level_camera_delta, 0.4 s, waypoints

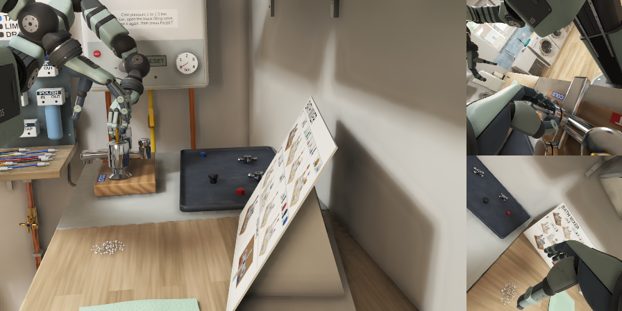R -258 184 1003, 0 100 0, 100 0 0, 81, tips 13 -10 103, 18 89 104, 3 90 105, -11 90 102. L -311 306 1387, -3 100 -6, 24 7 97, 29, tips 14 -20 104, 20 -61 106, 5 -61 105, -8 -33 54. Base. Camera 433, -1 26 97, 100 2 0

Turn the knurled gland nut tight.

R500500499500500500500 L499500499497602494484t500483495i498511497m500509497r500500498 B500500500
